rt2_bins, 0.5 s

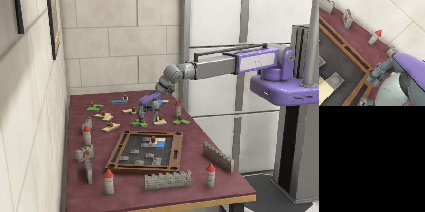R 816 277 89, 1 2 -100, 99 -16 1, 30, tips 15 25 122, 24 70 123, 6 70 123, -9 32 78, -18 32 70. Base. Camera 1128 1816 672, -22 -92 -32, -97 23 -1

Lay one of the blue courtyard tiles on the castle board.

0 130 35 134 128 128 108 174 128 128 128 128 128 128 128 128 128 128 128 128 128 128 128 128 128 128
